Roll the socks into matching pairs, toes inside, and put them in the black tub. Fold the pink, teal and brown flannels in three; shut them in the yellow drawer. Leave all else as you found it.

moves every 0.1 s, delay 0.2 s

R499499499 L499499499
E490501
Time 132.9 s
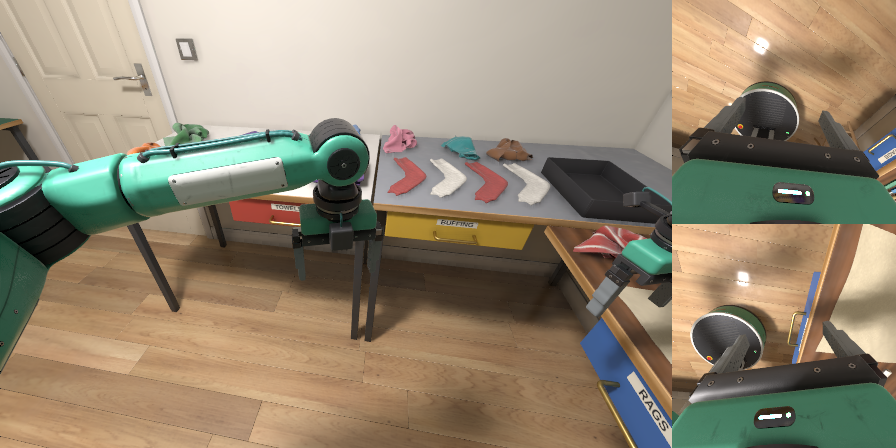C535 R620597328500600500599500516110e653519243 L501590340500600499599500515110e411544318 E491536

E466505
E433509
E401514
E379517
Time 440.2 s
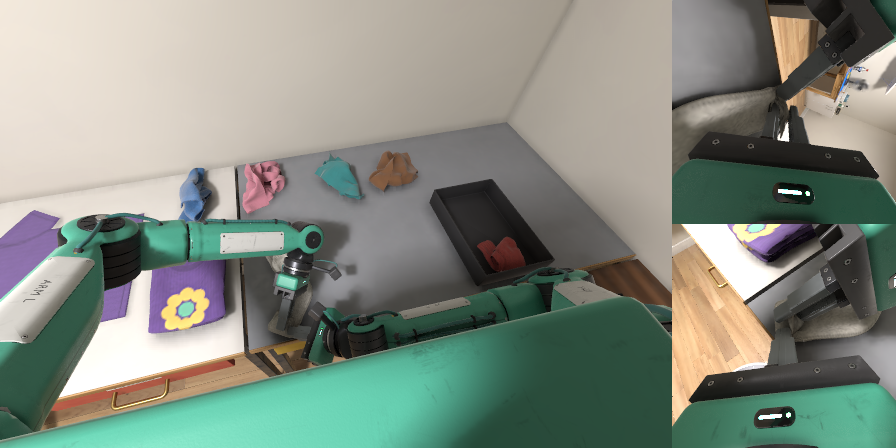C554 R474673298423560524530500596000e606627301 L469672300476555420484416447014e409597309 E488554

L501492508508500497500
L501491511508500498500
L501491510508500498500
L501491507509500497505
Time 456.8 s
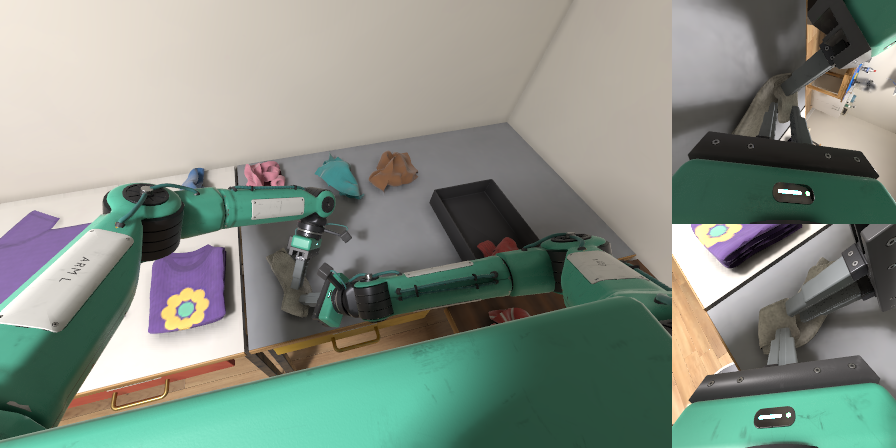C554 R479673317427564523530500596000e609615312 L476669325477561424482421442020e427588317 E488554

L500490504510500497506
L499491501513500496500
L498492498516500495503
L498493495518500494500e471478498
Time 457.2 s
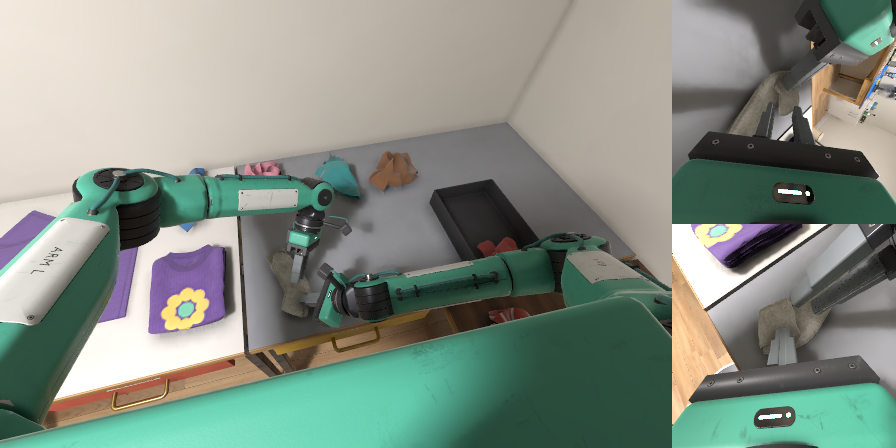C554 R479673317427564523530500596000e609615312 L476665328479573435479431431026e421581318 E488554

L497493494518500494503
L497493492518500494500
L497493491518500494503
L496493491518500494500
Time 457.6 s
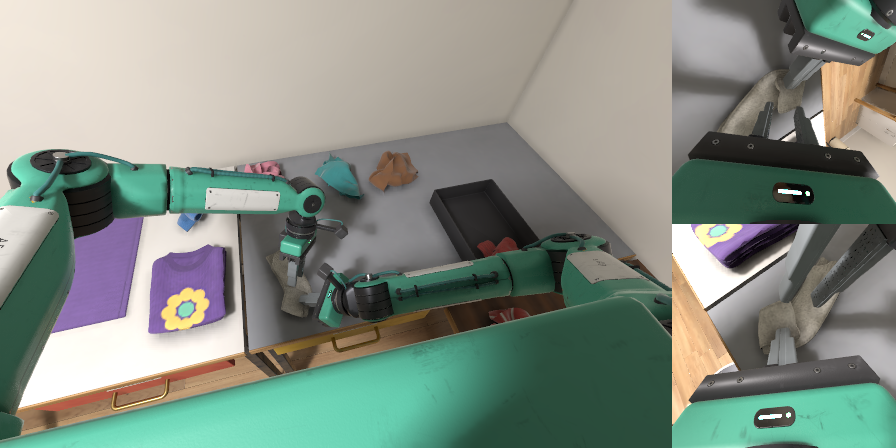C554 R479673317427564523530500596000e609615312 L476663326486589456474454415032e409572317 E488554

L496495491517499495503
L496496490517499495500e481487493
L496498490518500494500
L496499490518500494500
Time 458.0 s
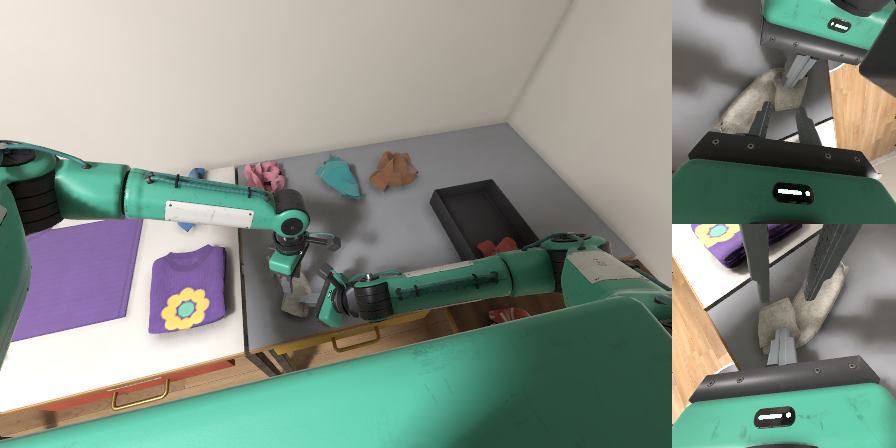C554 R479673317427564523530500596000e609615312 L474660323494598481471480406038e397566314 E488554

L496501488517500495504
L496502488518500495500
L496503487518500495500
L496504486518500494500
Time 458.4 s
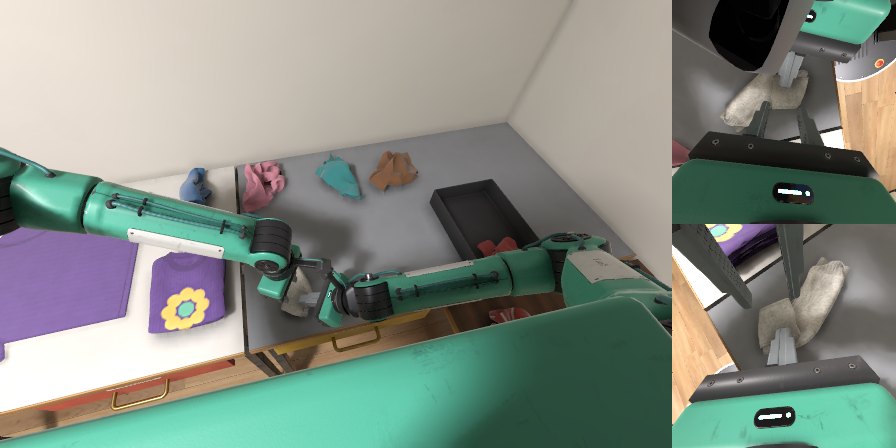C554 R479673317427564523530500596000e610615312 L473660318502600507471508405042e390563310 E488554

L496506486518500494503
L497506488518500494500
L497506490518500495500
L498506493518500495500
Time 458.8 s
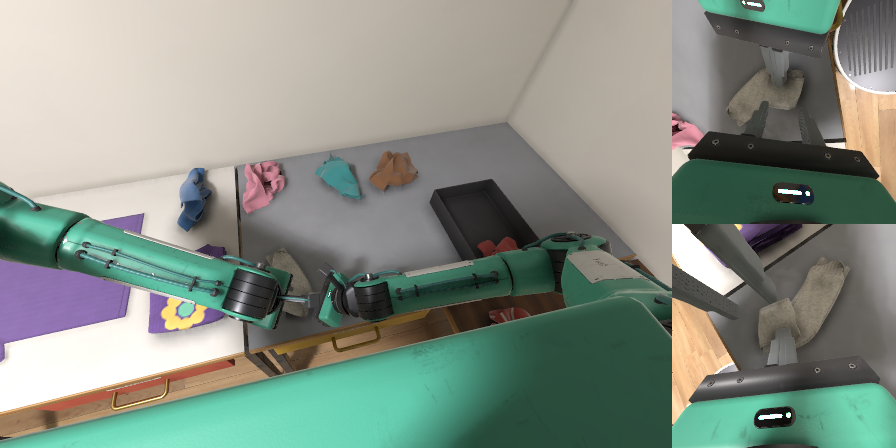C554 R479673317427564523530500596000e609615312 L471662313509595530472531409045e383570305 E488554

L499506495518500495500
L500506497516500495500e491530480
L500508499513500496500e490531476
L500509501512500497500e493527479
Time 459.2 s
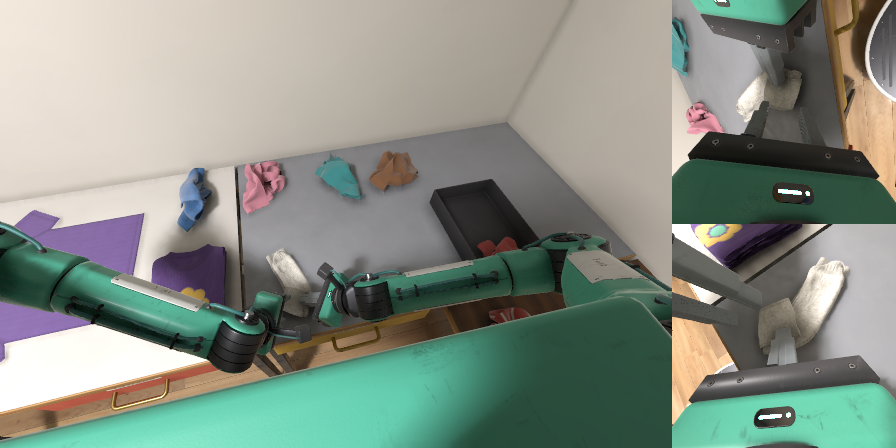C554 R479673317427564523530500596000e610615312 L471665310517581556476558422045e378583297 E488554

L500509501512500497500e496522483
L502507500512500496500e495523481
L502506500511500496497e493524476
L501504501e496516484
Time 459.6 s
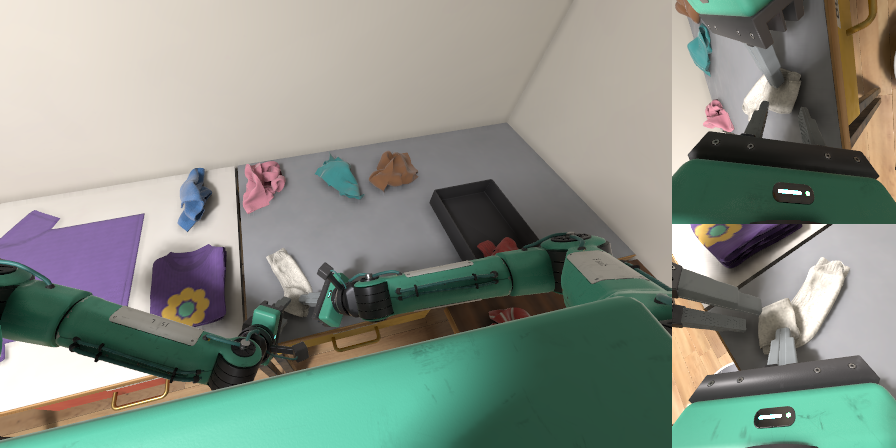C554 R479673317427564523530500596000e610615312 L471670310521569569480572434045e375595289 E488554

L501502503
L502501506501500500500
L503500507501500500496
L503500508
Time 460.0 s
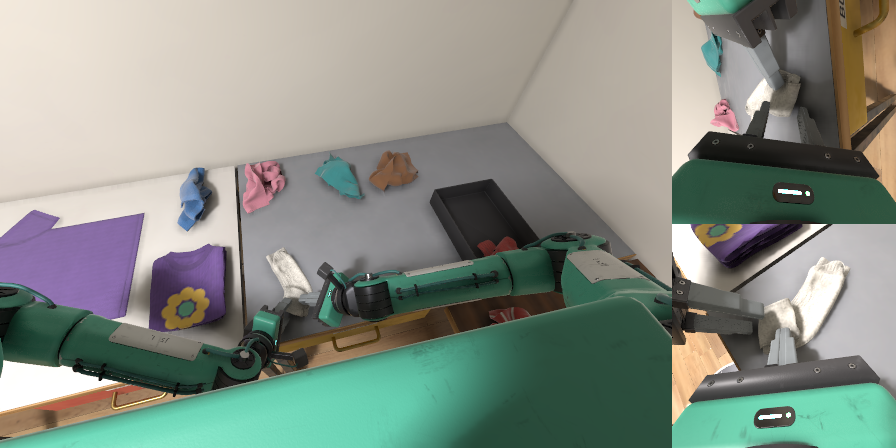C554 R479673318427564523530500596000e610615312 L472671311523563574482577439042e374602283 E488554

L502500509
L501500505
hold
L501499499
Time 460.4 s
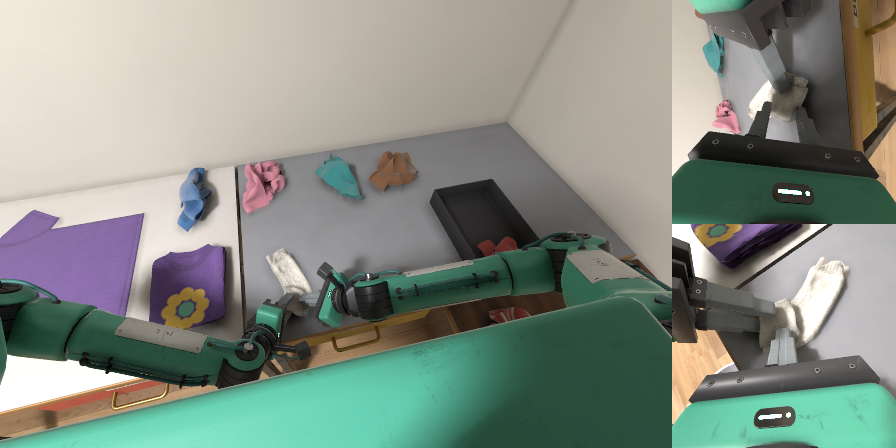C554 R479673317427564523530500596000e610615312 L472671315523563574482578440038e375602284 E488554

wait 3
R500502499 L500500500500500500496
L500501501
R500502499 L501502502500500500495
R500503499 L501502502500500500495
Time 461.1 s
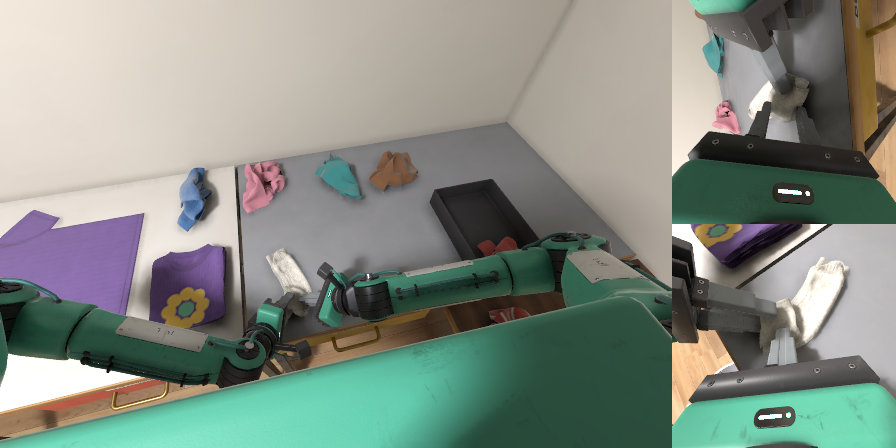C554 R479673317427564523530500596000e610615312 L473671315523563574482578440038e375602284 E488554

L501502501500500500495
L500501501500500500495
L500501502500500500495
L501502502499500501495
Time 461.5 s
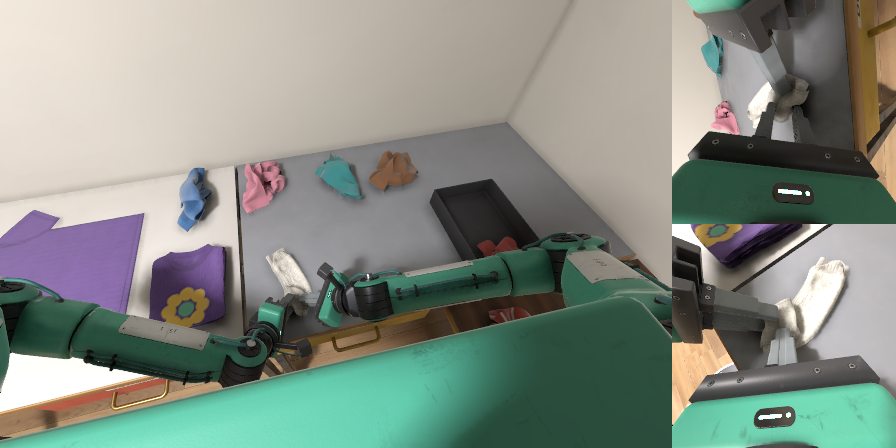C554 R479673318427564523530500596000e609615312 L473672316523563574482578440026e375602284 E488554

L501502502498500501495
L501501502498500500495
L501501501499500500495
L501501501499500500496
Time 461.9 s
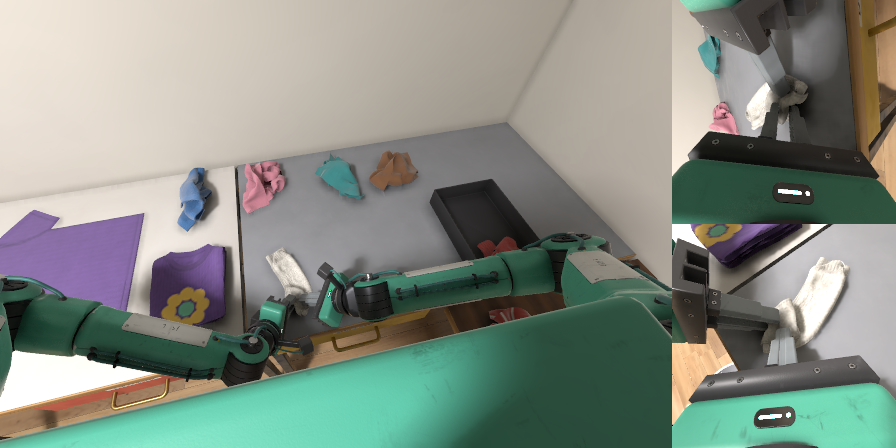C554 R479673318427564523530500596000e610615312 L473673317522564573481577438016e376602285 E488554

L500501500499500500497
L500500500
L500500500500500500497
hold
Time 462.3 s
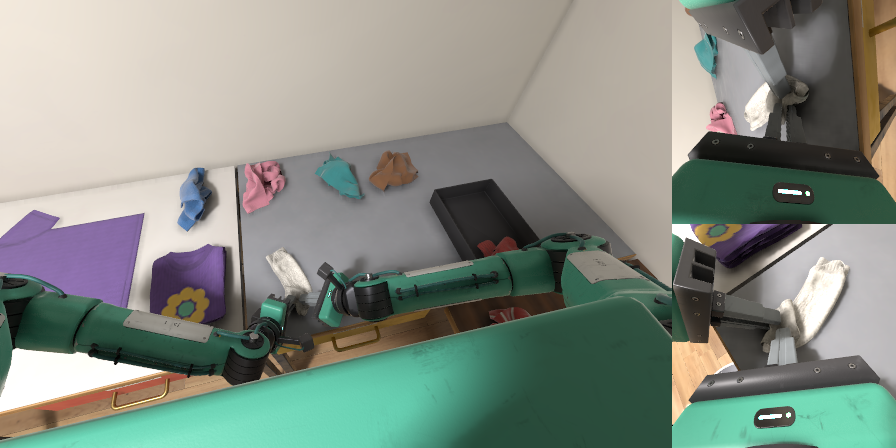C554 R479673318427564523530500596000e610615312 L473674317522566572481575437008e376601286 E488554

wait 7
R501501498
R503496497
R505491495
R507487496 L501499499
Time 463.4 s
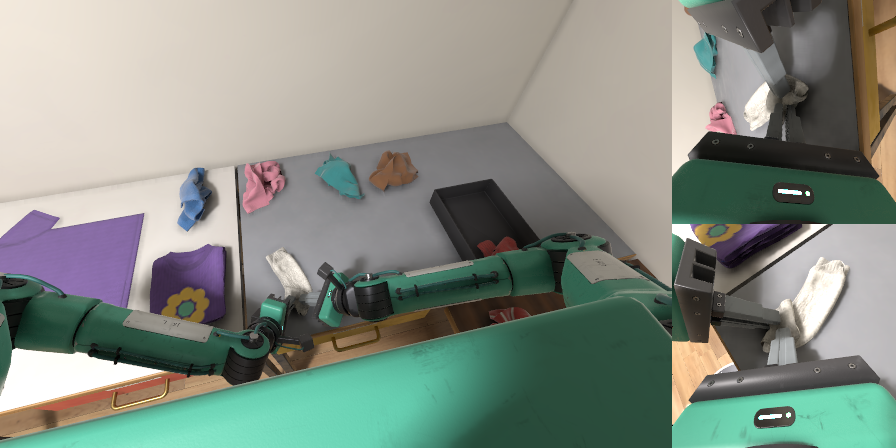C554 R479673318427564523530500595000e610615312 L473674317522566572481575437006e376601286 E488554

R509485498500499500500 L501499499499500501500
R513486502500495500500 L500499499493500503500e503489511
R516488505500491500500 L500499500486501504500
R520488509500489500500e516459518 L501498500483501505500
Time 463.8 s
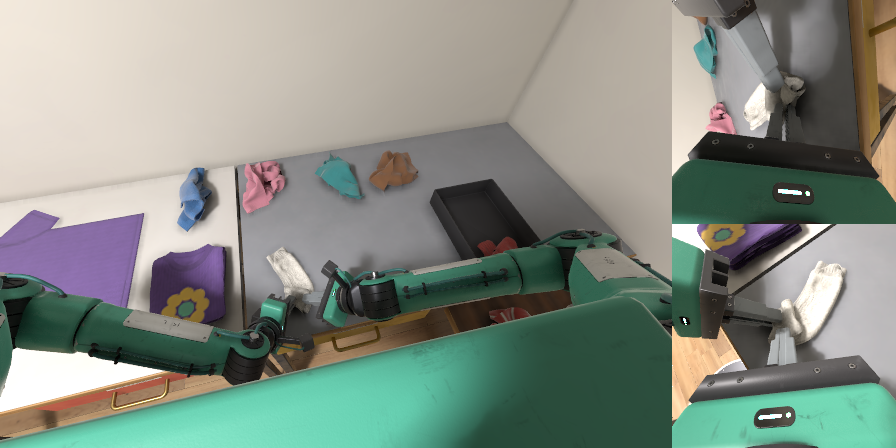C554 R482668316427564522529500596000e613612312 L473674317522566572481575437006e376601286 E488554

R523488510500489500500e515453519 L500496500482500506500
R524489511500489500500 L500495499482500506500
R522490511500488500500 L500495499482500505500
R516493510499489500500 L499495499483500505500
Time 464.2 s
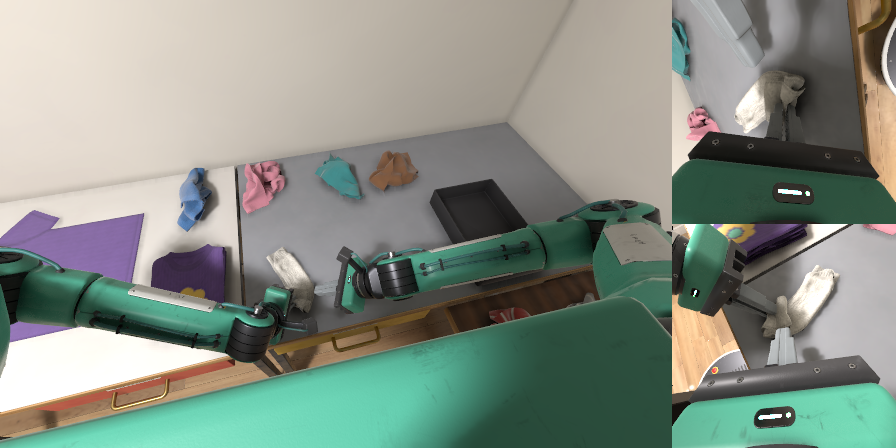C554 R491663320424564512515500599000e620596318 L473673318517582555476558422006e378592293 E488554

R510495509499490500500 L500494500483500505500
R504497507500491500500 L499494500482498505500e513476518
R500498506500493500500 L499494500482496504500
R498500504500494499500 L499494500482496504500
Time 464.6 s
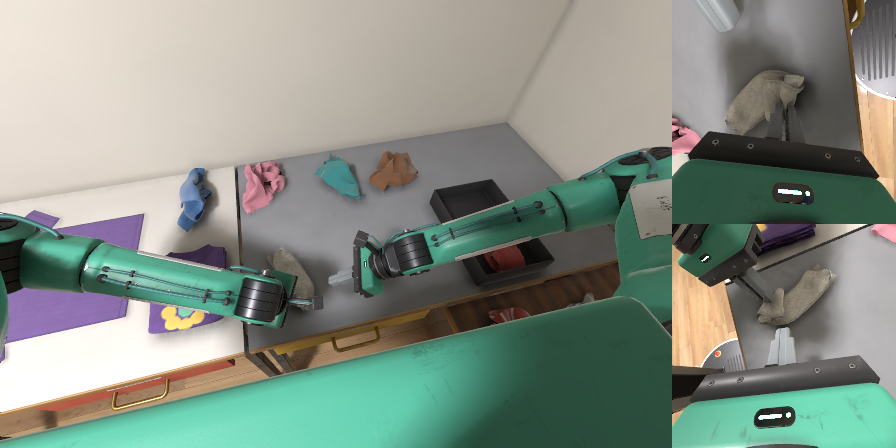C554 R498661324423564499499500600000e620576327 L473671318510594533472534410006e382583301 E488554

R498500504500495499500 L500494500482496504500
R497499504500495500500 L499493501483495504500
R498499505500495500500 L499493501483495504500
R498499505500495500500 L499494501483496504500
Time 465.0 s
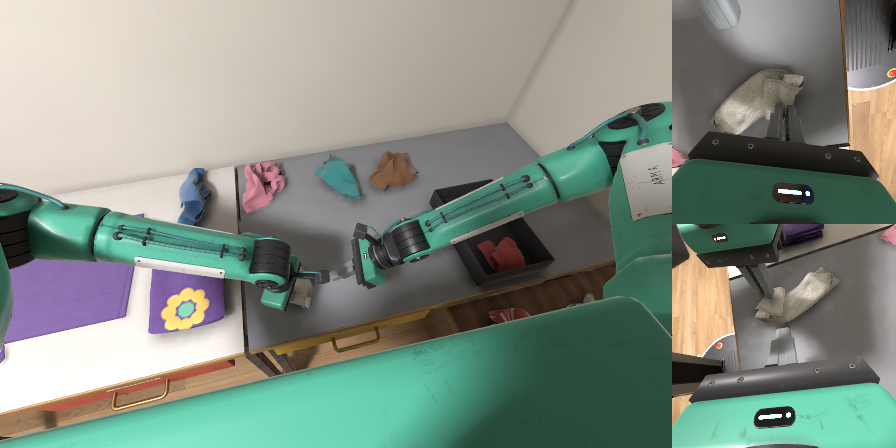C554 R498660327424564492490500599000e612565335 L473669319503600507476508403006e387575306 E488554

R497500505500495500500 L499495502483495504500
R497500505500495500500 L499495502483494503500
R497499505501495500500 L499495502484493501500
R497499505501495499500 L499495503485493500500
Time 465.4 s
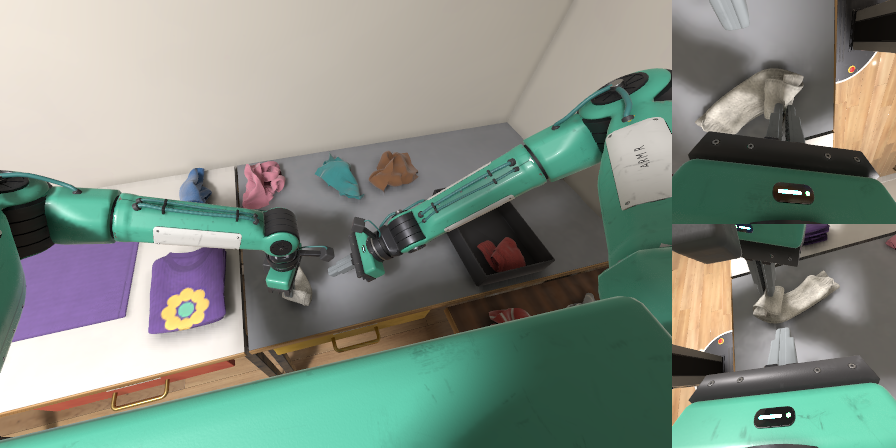C554 R497660330424564486482501598000e603557340 L473666320497598482484482403006e392574309 E488554

R498499504500495499500 L498496503485493501500e508506503
R497499505500495500500e484492506 L498496504485493501500e509507503
R497499505500495500500e490498503 L498496505485492500500e509509502
R498499506500495500500e491498503 L499497505485492500500
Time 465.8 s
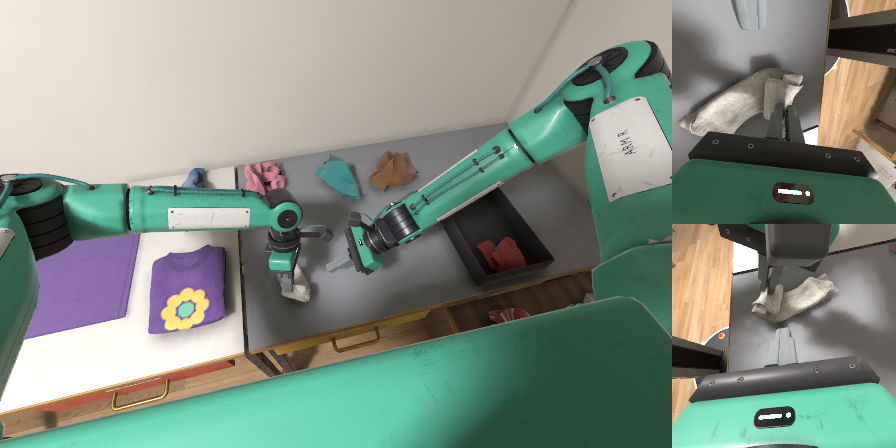C554 R497660332426564482476500597000e595551343 L473665322499593462493462408006e395577310 E488554

R497499505500495500500e490499503 L499498505485493501500
R497500505500495500500e490499503 L497500505486491500500
R497499505500495500500e490498503 L496500506488489499500
R497498506500495500500e487497504 L496501506488488498500
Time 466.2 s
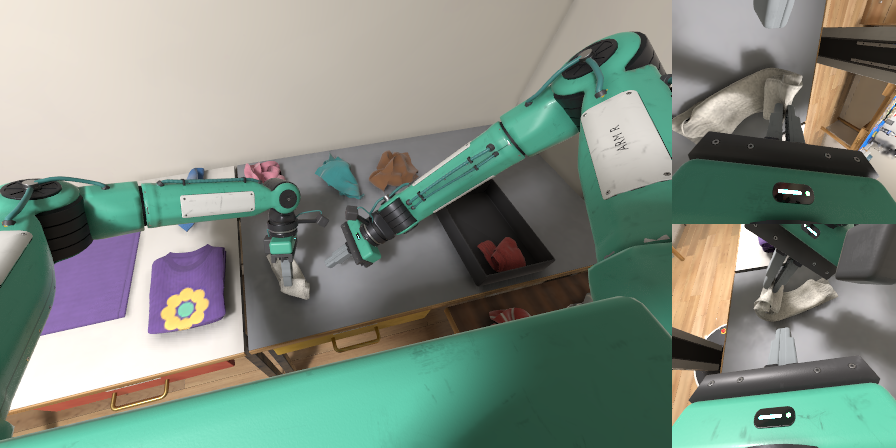C554 R496660335427564475468500595000e591549344 L472663324504580440504440420006e398580311 E488554

R497499504500495500500e489500503 L497502505489489498500
R498500502 L498501503494494499500
L499500500498498500500
R499497500501500500500
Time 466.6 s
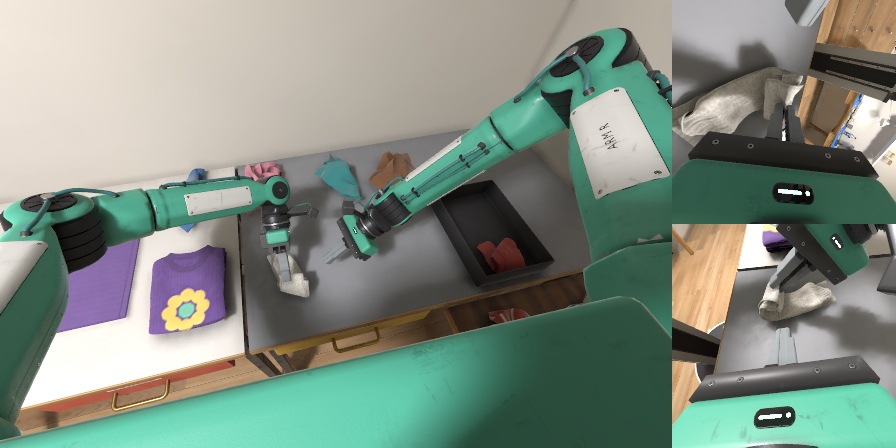C554 R495661338429564470461501592000e588549345 L471664327515569429514428432006e400587309 E488554

hold
hold
hold
hold
